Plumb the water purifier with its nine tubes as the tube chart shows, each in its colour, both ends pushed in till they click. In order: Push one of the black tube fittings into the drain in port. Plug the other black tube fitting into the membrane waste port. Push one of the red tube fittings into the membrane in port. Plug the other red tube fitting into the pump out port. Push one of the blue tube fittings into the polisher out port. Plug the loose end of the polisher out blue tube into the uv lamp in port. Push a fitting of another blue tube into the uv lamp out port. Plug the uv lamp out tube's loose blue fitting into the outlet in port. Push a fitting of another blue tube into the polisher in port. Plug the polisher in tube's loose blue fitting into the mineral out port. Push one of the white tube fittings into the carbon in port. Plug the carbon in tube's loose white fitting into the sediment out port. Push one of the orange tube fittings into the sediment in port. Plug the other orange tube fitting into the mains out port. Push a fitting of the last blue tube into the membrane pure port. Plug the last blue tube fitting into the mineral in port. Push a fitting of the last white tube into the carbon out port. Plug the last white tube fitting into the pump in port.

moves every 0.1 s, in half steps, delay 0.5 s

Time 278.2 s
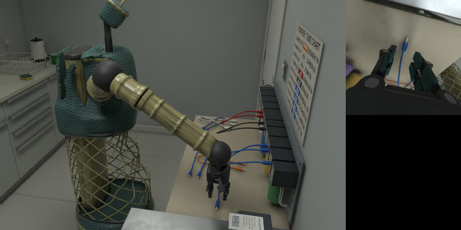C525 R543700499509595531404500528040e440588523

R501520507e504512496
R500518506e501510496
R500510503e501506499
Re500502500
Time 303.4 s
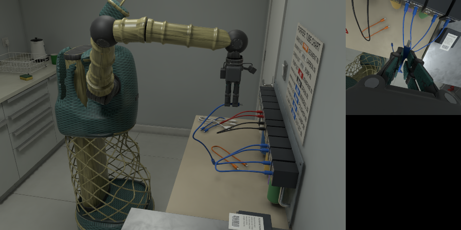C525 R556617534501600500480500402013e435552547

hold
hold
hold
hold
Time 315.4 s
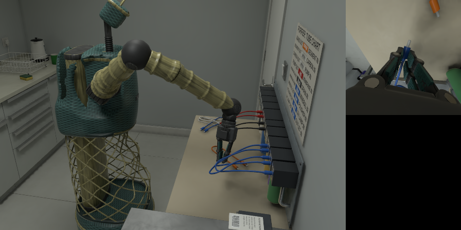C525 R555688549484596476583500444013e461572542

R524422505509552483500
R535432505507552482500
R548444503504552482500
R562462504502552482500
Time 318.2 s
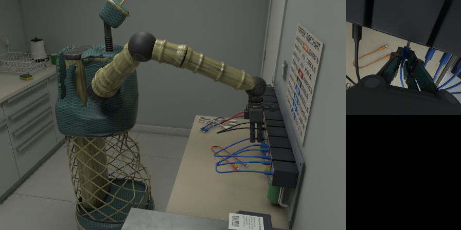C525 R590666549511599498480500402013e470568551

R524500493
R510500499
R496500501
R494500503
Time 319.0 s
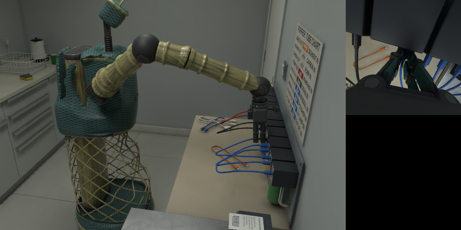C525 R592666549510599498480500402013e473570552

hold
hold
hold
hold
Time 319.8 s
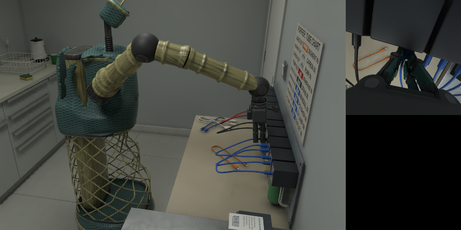C525 R592666549511599497480500402013e471568552

hold
hold
hold
R499494501
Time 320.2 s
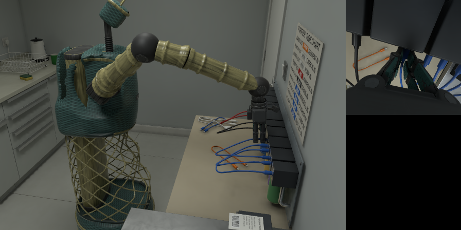C525 R592666549511599497480500402013e471568552

R490468504
R483442511500500500515
R481432541
R486444572500500503500e487464524
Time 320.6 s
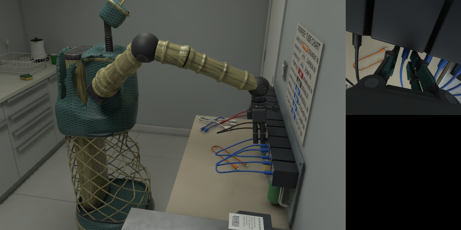C525 R592666549511599497480500402029e471568552

R495468595
R500490606
R500498609501500504500
R500496609e519480543
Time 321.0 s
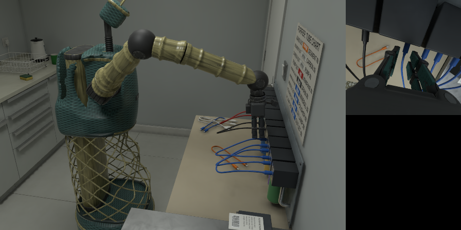C525 R589656552512599498480500402029e467563554

R500496609e518482541
R500496606501500501500e521480547
R499496607e523482550
R501496610503500503500
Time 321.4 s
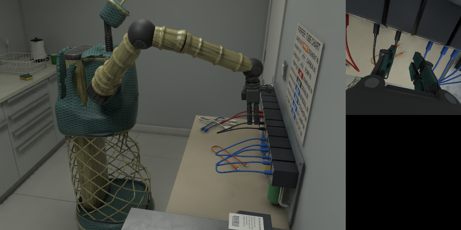C525 R588652571510599497480499402044e468557560

R500498609
R500498606501500501500
R500496606500500503500e525488554
R500496609e526492553
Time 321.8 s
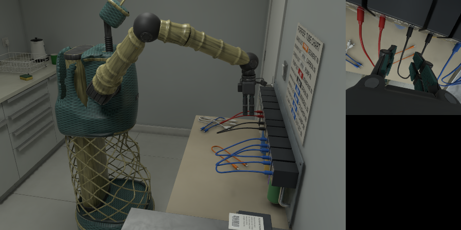C525 R588651595508600498480499402044e472552571

R502498608501500501500
R502498608503500503500
R500496609
R500498609e523498561
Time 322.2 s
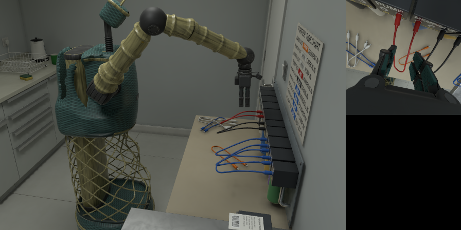C525 R588650619506600498480500402044e477548584

R499498607501500501500e525502560
R500502606501500504500e526506564
R502512605e529510564
R503526603
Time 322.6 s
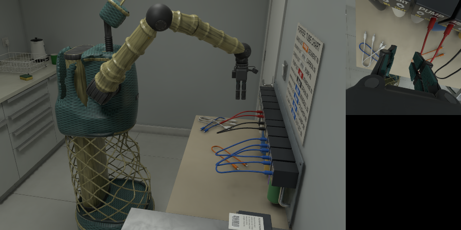C525 R588650643504600499480500402044e483546597

R503546592501500501500
R505564579503500503500
R506582564
R506594550501500501500e546546536
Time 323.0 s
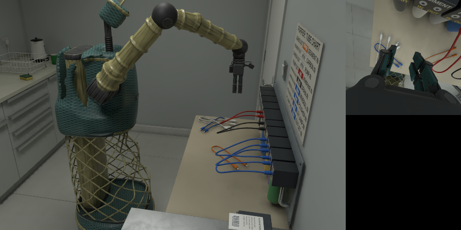C525 R588651670502600499479499402044e490547615

R507598541500500503500e548552529
R508600534
R507602530501498501500
R504598527
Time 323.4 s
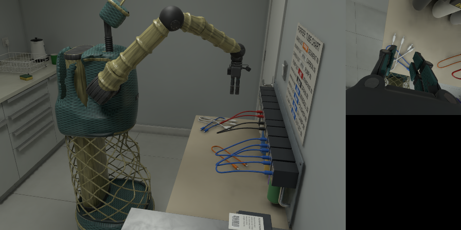C525 R589664688500600500479500402044e499553629

R503580514
R500556506
R499526501e511516497
Re504506493
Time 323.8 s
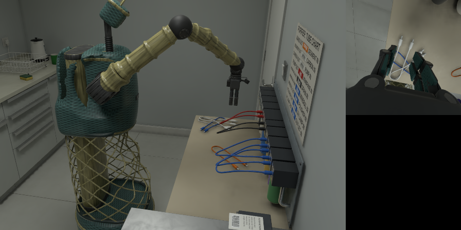C525 R591684695498600499479499402044e507562634

hold
hold
R497520500500502503484
R493540501503504506500
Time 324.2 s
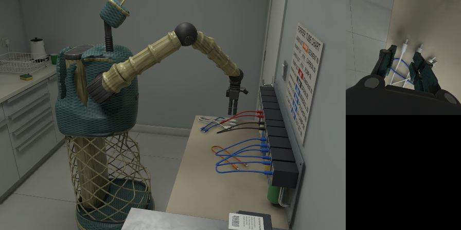C525 R591700698498600500480500402044e514572639

R494544503503504506500
R497534500
R496526501
R496522501
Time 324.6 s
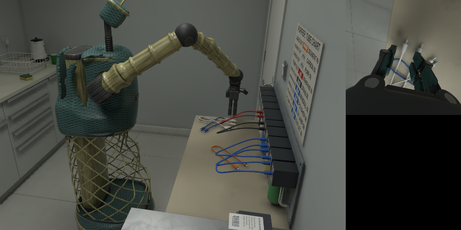C525 R591700698498600500480500402044e514572639

R500522500
R500520500
R499512501
hold
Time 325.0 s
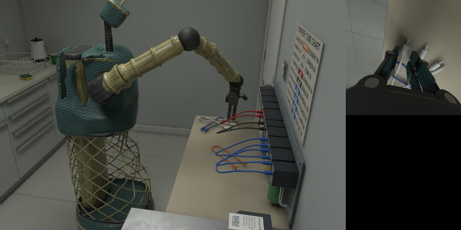C525 R590709698495600501478500403028e517577639

hold
R500498500500500500472
hold
hold
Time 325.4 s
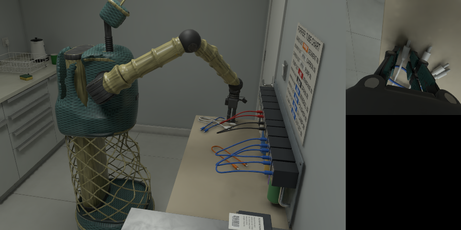C525 R590713698495600501478500403028e518579640

hold
hold
hold
hold
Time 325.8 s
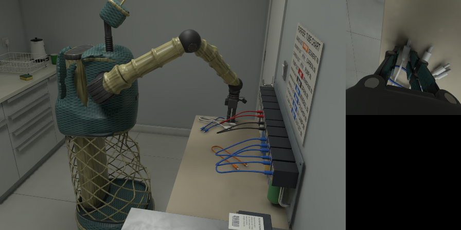C525 R590713698495600501478500403022e518579641

hold
R500476497
R502454493
R504442484e485474476
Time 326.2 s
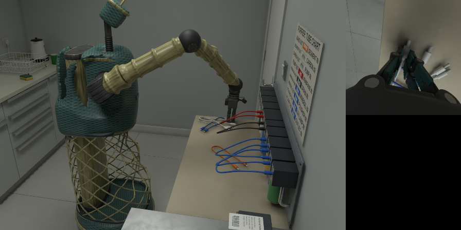C525 R590713698495600501478500403013e518579640

R509442477
R513446470
R513446470500500500500
R510446470
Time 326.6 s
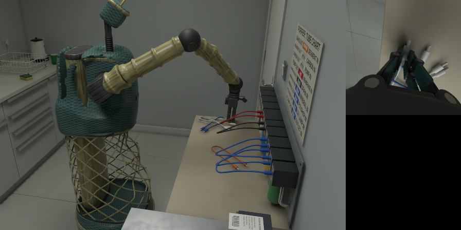C525 R590708698495600501478500403013e517576639

R509444469499500499500
R507444470e481474474
R503442475e482476473
R502438476500498500500
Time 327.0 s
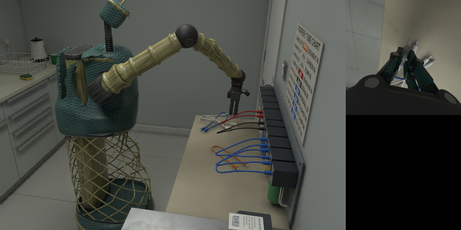C525 R592696692495600502478500403013e513571634

R497434477499498499500
R492432480
R489430483
R487432484500500500500e471468478
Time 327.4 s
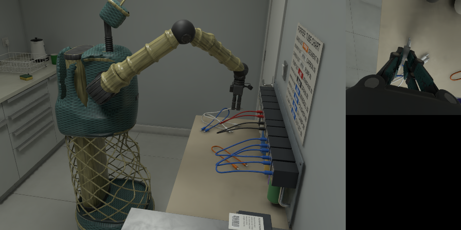C525 R594685686496600501478500403013e510566629

R487432484500500500500e469470477
R486432486e468470481
R485430487500500500500e468470484
R486430486499500499500e468470484
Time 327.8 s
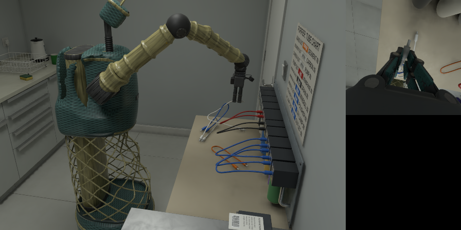C525 R593669681497600501479500402013e502557624

R486432486
R486434486
R487430487500500500500
R486430486
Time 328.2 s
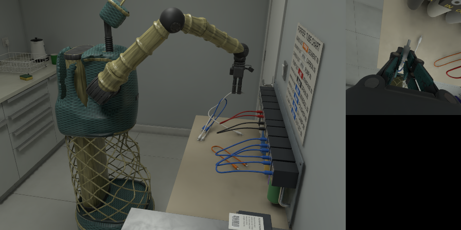C525 R590656678498600501479500402013e497552621

R486430486499498499500
R486432486e470480484
R487434487
R489440486500500500500
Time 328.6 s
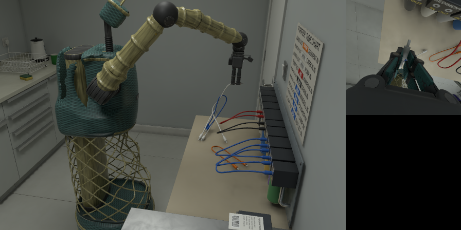C525 R587641674499600500479500402013e489545618

R490450490
R493472496
hold
hold
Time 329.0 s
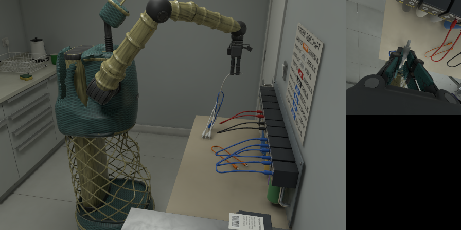C525 R584625671500600500480500402013e482540615

hold
hold
R503478492
R507458479
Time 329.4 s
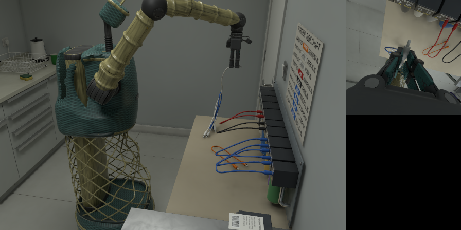C525 R582617669500600500480500402013e478537613

R509448472
R509448472e495500486
R510446473e496502487
R509446472e496500493
